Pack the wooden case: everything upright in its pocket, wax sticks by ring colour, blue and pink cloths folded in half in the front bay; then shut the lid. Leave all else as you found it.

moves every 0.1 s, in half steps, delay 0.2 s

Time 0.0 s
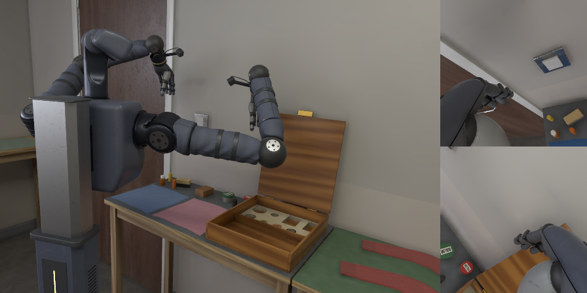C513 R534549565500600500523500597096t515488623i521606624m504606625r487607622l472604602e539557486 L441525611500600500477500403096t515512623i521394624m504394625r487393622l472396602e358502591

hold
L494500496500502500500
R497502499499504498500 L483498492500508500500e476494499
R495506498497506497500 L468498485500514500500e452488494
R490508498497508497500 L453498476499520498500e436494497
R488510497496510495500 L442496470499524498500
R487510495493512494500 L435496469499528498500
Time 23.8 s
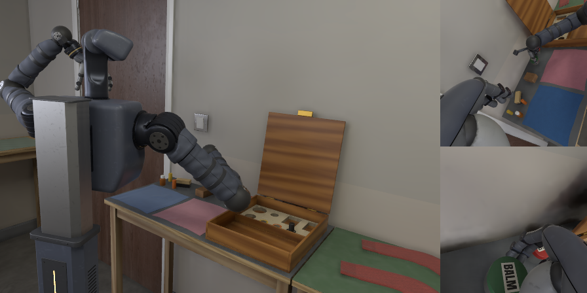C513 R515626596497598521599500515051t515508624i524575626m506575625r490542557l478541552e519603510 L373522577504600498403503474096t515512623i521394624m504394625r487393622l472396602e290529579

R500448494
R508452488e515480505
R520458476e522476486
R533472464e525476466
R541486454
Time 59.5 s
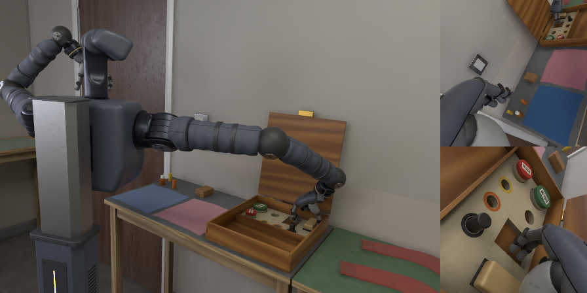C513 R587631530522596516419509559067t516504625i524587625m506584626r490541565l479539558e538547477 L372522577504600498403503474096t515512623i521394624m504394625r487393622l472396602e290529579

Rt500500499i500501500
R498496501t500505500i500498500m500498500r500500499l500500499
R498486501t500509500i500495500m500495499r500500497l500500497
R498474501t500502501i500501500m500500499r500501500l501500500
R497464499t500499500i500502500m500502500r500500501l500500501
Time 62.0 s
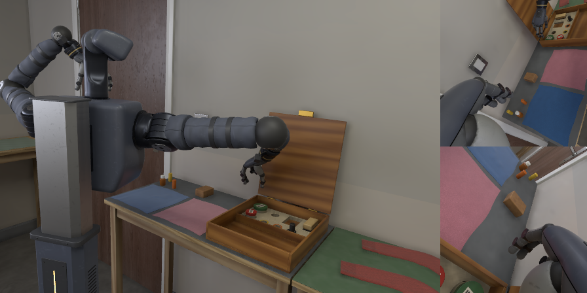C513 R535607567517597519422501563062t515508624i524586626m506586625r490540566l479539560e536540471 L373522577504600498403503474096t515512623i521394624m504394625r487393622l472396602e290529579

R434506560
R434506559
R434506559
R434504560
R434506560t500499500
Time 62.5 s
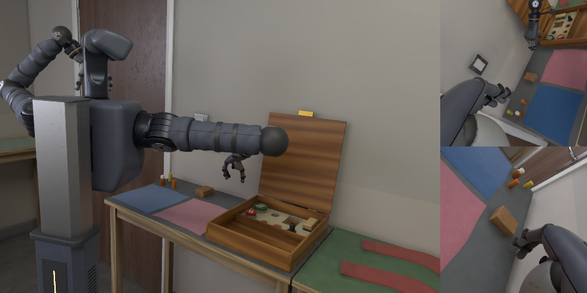C513 R516609583517597520422501563062t515508624i524586626m506586625r490540566l479539560e540550486 L373522577504600498403503474096t515512623i521394624m504394625r487393622l472396602e290529579

R434506560
R435506558e494532574
R435506558
R437508557
R444522548
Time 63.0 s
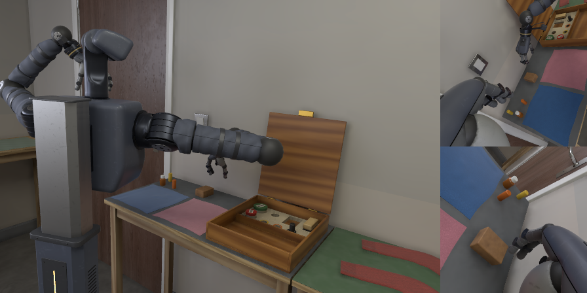C513 R499611600517597520423501563063t515508624i524586626m506586625r490540566l479539560e539561506 L373522577504600498403503474096t515512623i521394624m504394625r487393622l472396602e290529579

R459534537
R474540522
R487542510
R494540502
R500536500
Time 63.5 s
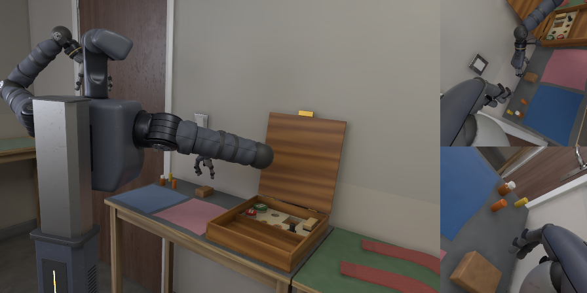C513 R487618611517597519423501563063t515508624i524586626m506586625r490540566l479539560e535569518 L372522577504600498403503474096t515512623i521394624m504394625r487393622l472396602e290529579

R500530500
R500524500
hold
hold
hold
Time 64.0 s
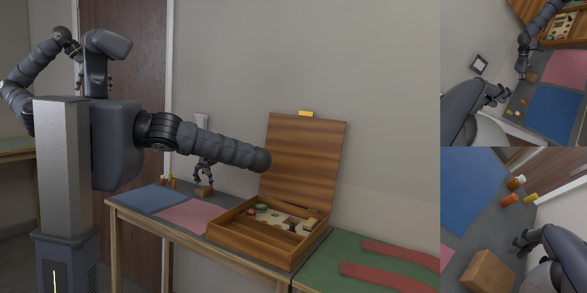C513 R487627611517597520422500563063t515508624i524586626m506586625r490540566l479539560e534571518 L373522577504600498403503474096t515512623i521394624m504394625r487393622l472396602e290529579

R500500500
R500502500
R500508500
R500512500
R502514499
R502516499t500501500m500499500
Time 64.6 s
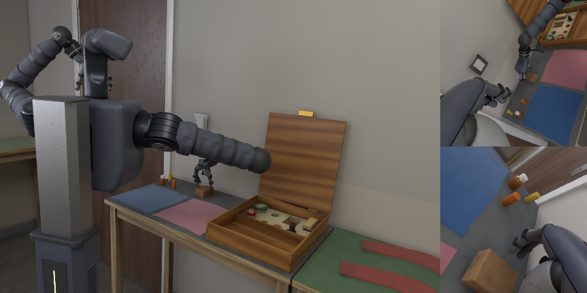C513 R487628611517597520423500563063t515508624i524586626m506586625r490540566l479539560e534572518 L373522577504600498403503474096t515512623i521394624m504394625r487393622l472396602e290529579

R499516498m500499500
R499516498m499500500
R500514500m500501500
R500512500
hold
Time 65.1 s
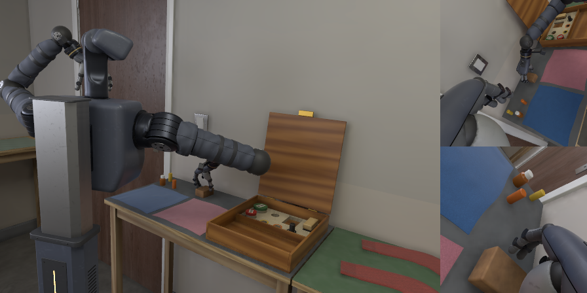C513 R487632611517597520422500563062t515508624i524586626m506585625r490540566l479539560e534573518 L373522577504600498403503474096t515512623i521394624m504394625r487393622l472396602e290529579

R500502500
Rt500501500m500499500
Rt500505500i500496500m500495500
hold
Rt500505500i500496500m500495500
Rt500504500i500496500m500495500
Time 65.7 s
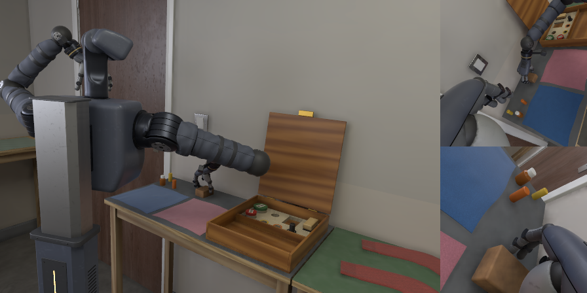C513 R487634611517597520422500563058t515511624i524584626m506583625r490540566l479539560e534574518 L373522577504600498403503474096t515512623i521394624m504394625r487393622l472396602e290529579

Rt500504500i500495500m500495500
Rt500504500i500495500m500495500
Rt500499500i500495500m500501500
Rt500504499i500499499m500499499
Rt501509499i500498499m500497499r500501498l500500498
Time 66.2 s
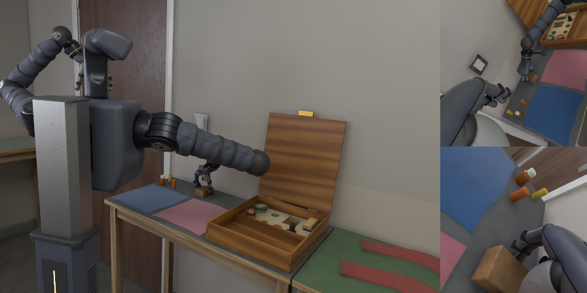C513 R487634611517597520422500563049t515514625i524578626m506578626r490540566l479539560e534574518 L373522577504600498403503474096t515512623i521394624m504394625r487393622l472396602e290529579

Rt501514498i499496499m500494499r500500497
Rt501512499r500500497l501500497
Ri499493500m500493499r500500497
Rr500500497l501501497
Rr500500497
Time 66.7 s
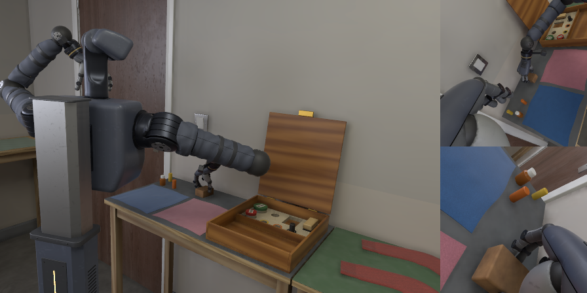C513 R487634611517597520422500563048t515515624i523578625m506578625r490540563l479539557e534574518 L373522577504600498403503474096t515512623i521394624m504394625r487393622l472396602e290529579

Rt500512499i500494499r500500497l500500498
Rr500500497l500500498
hold
R500492500r500501498l500501498
R500480500
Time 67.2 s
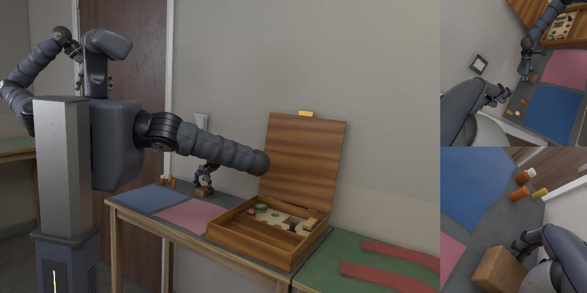C513 R487634611517597520423500563048t515515625i524577625m507577625r490540559l479540553e534574518 L373522577504600498403503474096t515512623i521394624m504394625r487393622l472396602e290529579

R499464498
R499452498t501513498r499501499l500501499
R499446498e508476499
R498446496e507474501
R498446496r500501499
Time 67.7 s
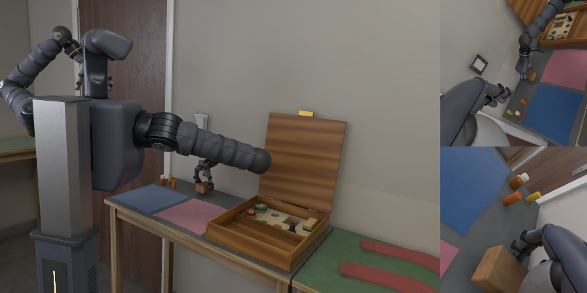C513 R487625611517597520423500563048t515515624i524577625m507577625r490541557l478541552e535570517 L373522577504600498403503474096t515512623i521394624m504394625r487393622l472396602e290529579

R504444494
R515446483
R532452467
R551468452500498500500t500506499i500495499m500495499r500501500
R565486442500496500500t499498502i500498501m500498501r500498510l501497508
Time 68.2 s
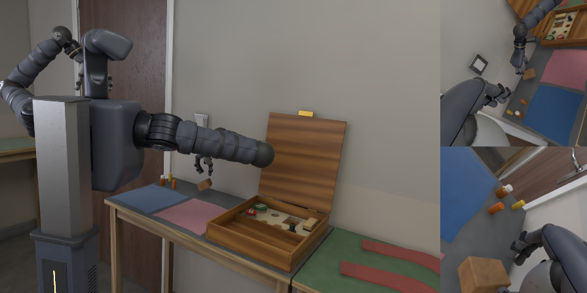C513 R489610608517597520422500563031t516526623i523572625m506572624r490542556l478542551e538563513 L372522577504600498403503474096t515512623i521394624m504394625r487393622l472396602e290529579

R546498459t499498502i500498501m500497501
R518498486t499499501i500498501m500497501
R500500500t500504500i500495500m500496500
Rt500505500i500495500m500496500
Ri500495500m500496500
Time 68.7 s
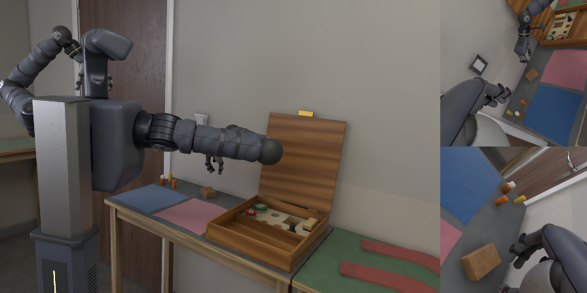C513 R499607598516596521421500562027t515526624i523568626m506567625r490540566l479539559e540559502 L373522576504600498403503474096t515512623i521394624m504394625r487393622l472396602e290529579

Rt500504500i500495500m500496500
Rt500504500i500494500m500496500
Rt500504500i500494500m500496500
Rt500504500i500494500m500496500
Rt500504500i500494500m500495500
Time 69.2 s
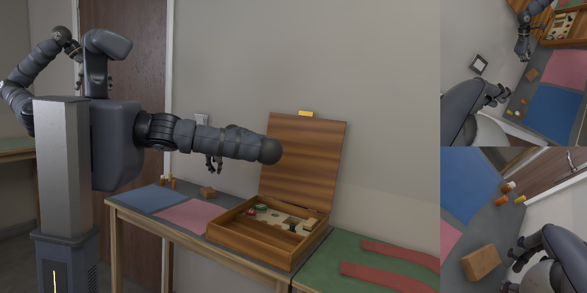C513 R499607598516597520421500562013t515533624i524560626m506561625r490540566l479539559e540559502 L373522577504600498403503474096t515512623i521394624m504394625r487393622l472396602e290529579

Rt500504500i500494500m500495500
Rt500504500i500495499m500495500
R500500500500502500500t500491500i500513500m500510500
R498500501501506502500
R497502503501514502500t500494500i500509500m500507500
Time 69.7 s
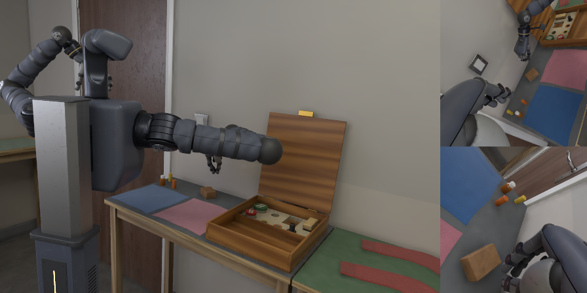C513 R499607598516597520422500562000t515538624i524551625m506554625r490540566l479539559e540559502 L373522577504600498403503474096t515512623i521394624m504394625r487393622l472396602e290529579

R497506503501522502500t500495500i500505500m500504500
R498506505502528504500t500496500i500504500m500504500
R496506506500532504500
R494508507500536504500t500496500i500503500m500504500
R494508507502538504500
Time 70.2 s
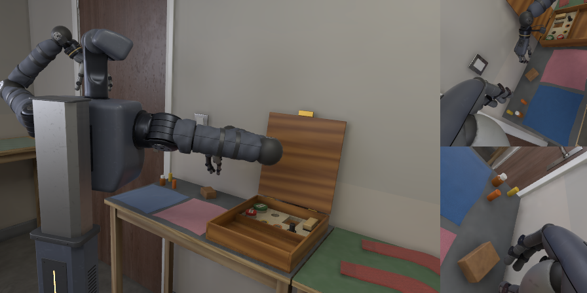C513 R499608599518597518435498576025t515527624i524567626m506567625r490540566l479539559e540559502 L373522577504600498403503474096t515512623i521394624m504394625r487393622l472396602e290529579

R496508506502538506500t500497500i500503500m500503500
R496508506500536506500
R495508509500536504500t500497500i500503500m500503500
R495508509502538504500
R494508507502538504500t500497500i500503500m500502500
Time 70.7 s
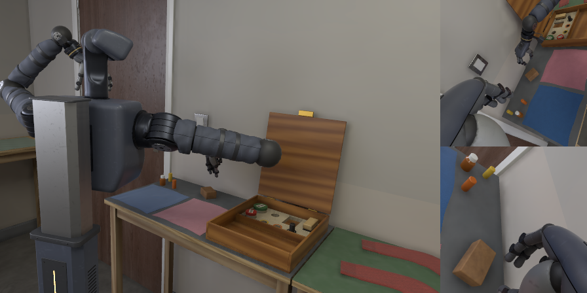C513 R497611601518598512465495593033t515523624i524571626m507571625r490540566l479539559e539563505 L373522577504600498403503474096t515512623i521394624m504394625r487393622l472396602e290529579

R496508506500536504500
R496508506500536506500t500497500i500503500m500503500
R496510506500538506500m500502500
R496510506500538504500t500497500i500502499m500503500
R495508509502536504500
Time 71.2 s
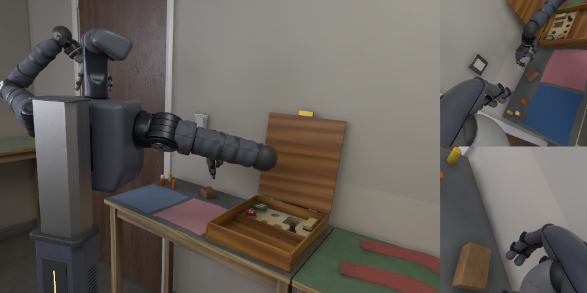C513 R496613603516598506500494600040t515520624i524575626m507575625r490540566l479539559e537568511 L373522577504600498403503474096t515512623i521394624m504394625r487393622l472396602e290529579

R495506509502536504500t500497500i500503500m500503500e488516533
R496508506500536504500
R496508506500536504500t500497500i500503500m500503500
R496510506500536504500
R496508506502538504500t500497500i500503500m500503500
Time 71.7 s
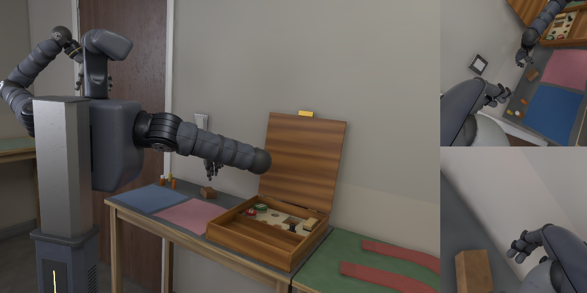C513 R495615604513599502535494594047t515516624i524578626m507578625r490540566l479539559e533574520 L373522577504600498403503474096t515512623i521394624m504394625r487393622l472396602e290529579

R496508506502538504500i500502500
R496508506500536504500t500497500i500503500m500502500
R497508508500536504500
R497508508500536504500t500497500i500503500m500503500
R496508506500536504500i500502500
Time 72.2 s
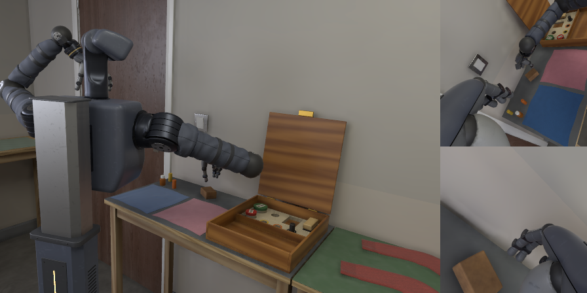C513 R494618606508600498565496576055t515512624i524582625m507582625r490540566l479539559e527580529 L373522577504600498403503474096t515512623i521394624m504394625r487393622l472396602e290529579

R496508506502536504500t500497500i500502500m500503500e478512529
R496508506502534504500
R498510505500530504500t500498500i500502500m500502500
R497516503499524503500
R499520503501516502500
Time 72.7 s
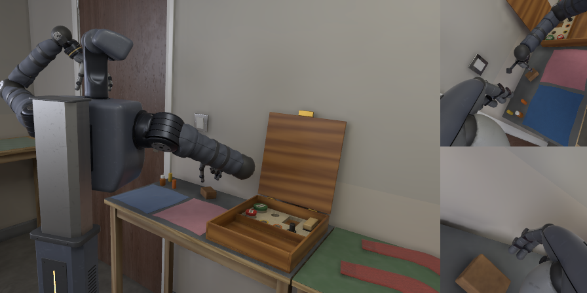C513 R493620608503600497587499550061t514509624i524585625m507585625r490540566l479539559e521584536 L373522577504600498403503474096t515512623i521394624m504394625r487393622l472396602e290529579

R500522500501508502500
R500524500
R500524500
R500522500
R500522500
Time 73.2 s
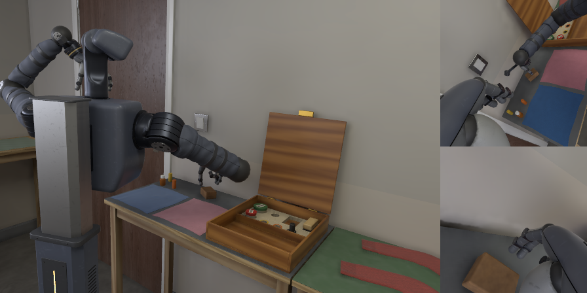C513 R492626608501600497592500540063t514508624i524586625m507586625r490540566l479539559e519587537 L373522577504600498403503474096t515512623i521394624m504394625r487393622l472396602e290529579

R499522498
R499522498
R500520500
R500520500
R500514500
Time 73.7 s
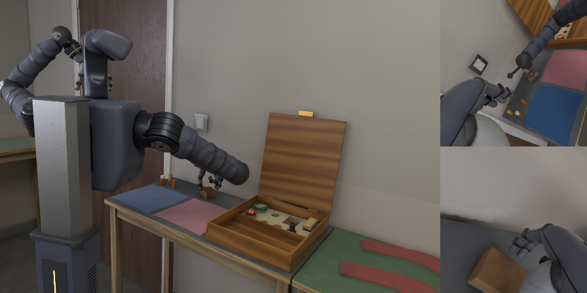C513 R492632608501600497592500540063t514508624i524586625m507586625r490540566l479539559e518590536 L373522577504600498403503474096t515512623i521394624m504394625r487393622l472396602e290529579

R500506500
hold
Rt501504500i500495500m500496500
Rt501505500m500495500
Rt500505500i500495500m500495500
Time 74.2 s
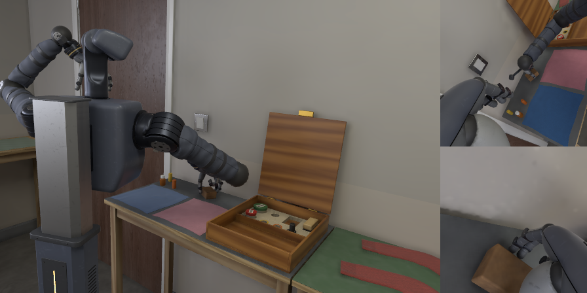C513 R492635608501600497592500540062t515509624i524585625m507586625r490540566l479539559e518590535 L373522577504600498403503474096t515512623i521394624m504394625r487393622l472396602e290529579

Rt500504500i500495500m500495500
Rt500504500i500495500m500495500
Rt500504500i500495500m500495500
Rt500499500i499500500m500498500
Rt500504500i499499500
